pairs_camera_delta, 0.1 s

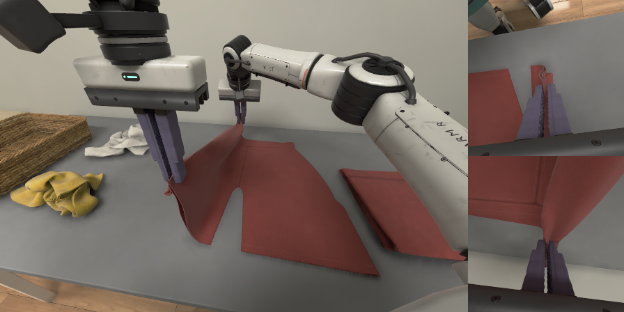R 28 -141 653, 7 46 89, -99 -9 13, 5. L -99 27 278, 0 80 60, -99 -9 13, 7. Base. Head -20 37. Camera 1182, 0 -80 -61

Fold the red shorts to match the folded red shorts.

R: position x=-12 y=-1 z=+1 rotation rx=+0.5 ry=-0.4 rz=-0.3 grip=-5 | L: position x=-6 y=+2 z=-2 rotation rx=-0.5 ry=-0.8 rz=-0.6 grip=-1 | base forward=+0 left=+0 turn_left=-0.5 | head pan=+0.1 tilt=+0.0
